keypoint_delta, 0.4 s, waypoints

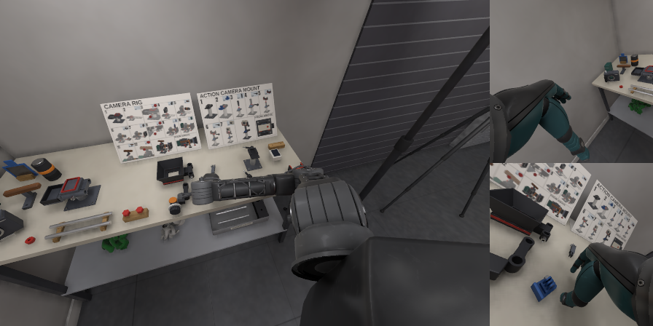R -150 690 492, 1 99 15, 1 -15 99, 30, tips 15 16 124, 15 78 125, 6 44 74, -10 40 66. L -476 295 -128, -12 98 16, 98 14 -12, 96, tips 15 12 123, 21 -106 124, 4 -106 125, -13 -107 122. Base. Head -86 46. Camera 1571, 0 72 69, 100 0 0

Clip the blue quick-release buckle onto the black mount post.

R526477465434491528457489516t500499500i500500500m500500499r500500499 L500500500 B500500500 E501500
